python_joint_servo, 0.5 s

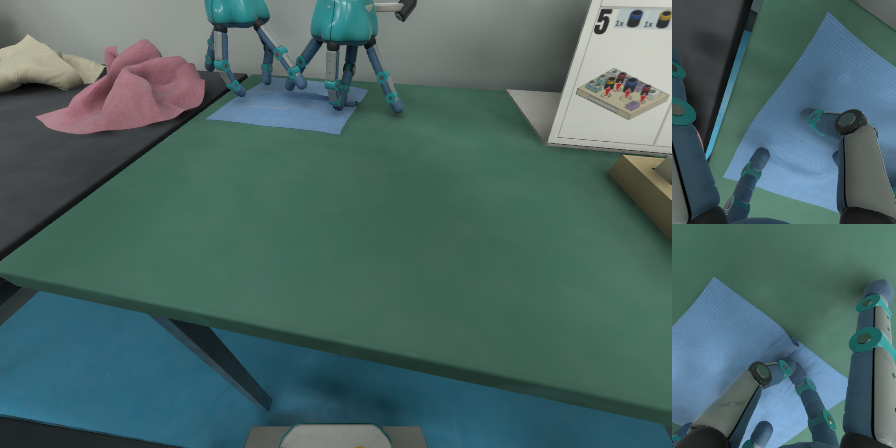R joints 85 9 -66 44 76 -86 -107, 567 -10 792, 1 2 -100, -92 40 0, 0, tips 0 5 120, 86 0 117, 0 12 122, -90 0 113. L joints 85 23 -74 45 -92 83 7, 611 133 802, 0 -2 -100, 86 -50 1, 44, tips 0 28 123, 96 0 108, 0 -29 123, -96 0 108. Torso joints 351. Base. Head 0 46. Camera 158 0 942, 70 0 -72, 0 -100 0
right.servo_j([1.475, 0.154, -1.150, 0.762, 1.332, -1.504, -1.865])
right.gripper.move(0.000)
right.move_thumb(0.000, 0.005, 0.120)
right.move_index(0.086, 0.000, 0.117)
right.move_middle(0.000, 0.012, 0.122)
right.move_ring(-0.090, 0.000, 0.113)
left.servo_j([1.485, 0.408, -1.288, 0.780, -1.613, 1.455, 0.127])
left.gripper.move(0.044)
left.move_thumb(0.000, 0.028, 0.123)
left.move_index(0.096, 0.000, 0.108)
left.move_middle(0.000, -0.029, 0.123)
left.move_ring(-0.096, 0.000, 0.108)
torso.move(0.351)
base.move(0.000, 0.000, 0.000)
head.move(0.000, 0.801)

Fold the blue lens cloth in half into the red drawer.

right.servo_j([1.473, 0.152, -1.152, 0.756, 1.330, -1.501, -1.868])
right.move_thumb(0.000, 0.025, 0.104)
right.move_index(0.085, 0.000, 0.117)
right.move_middle(0.000, -0.020, 0.098)
right.move_ring(-0.080, 0.000, 0.120)
left.servo_j([1.479, 0.370, -1.294, 0.731, -1.618, 1.439, 0.104])
left.move_thumb(0.000, 0.029, 0.123)
left.move_middle(0.000, -0.029, 0.124)
head.move(-0.002, 0.801)
